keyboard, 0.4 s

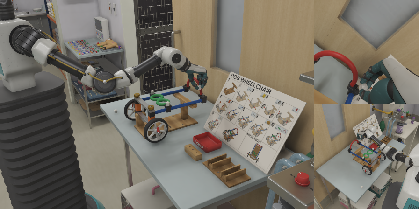R 174 525 1325, 21 98 6, 87 -21 45, 8, tips 15 34 124, 23 58 126, 5 57 125, -10 42 56, -22 42 51. Base. Camera 734, -2 42 91, 100 5 0

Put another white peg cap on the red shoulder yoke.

> d16 f16 w4 i1 e1 j3 x8 thumb -1 -1 0 ring 0 1 -2
